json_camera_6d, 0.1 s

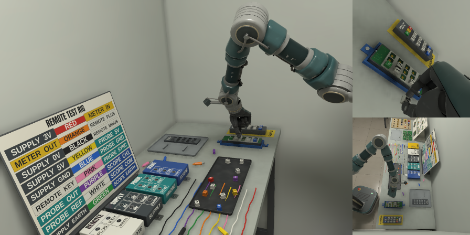R 271 71 1215, 19 96 20, 46 -27 84, 1, tips 15 35 124, 16 57 125, 7 45 62, -10 43 55, -22 42 50. Base. Camera 561, -10 -94 -32
{"arm": {"position": [0.271, 0.071, 1.215], "rotation": [-0.866, 0.065, 0.496, 0.464, -0.266, 0.845], "gripper": 0.001, "thumb": [0.015, 0.035, 0.124], "index": [0.016, 0.057, 0.125], "middle": [0.007, 0.045, 0.062], "ring": [-0.010, 0.043, 0.055], "little": [-0.022, 0.042, 0.050]}, "base": [0.000, 0.000, 0.000]}

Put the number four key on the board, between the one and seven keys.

{"arm": {"position": [0.292, 0.061, 1.263], "rotation": [-0.865, 0.085, 0.494, 0.458, -0.264, 0.849], "gripper": 0.000, "thumb": [0.016, 0.048, 0.120], "index": [0.018, 0.045, 0.121], "middle": [0.007, 0.045, 0.062], "ring": [-0.010, 0.043, 0.055], "little": [-0.021, 0.041, 0.051]}, "base": [0.000, 0.000, 0.000]}
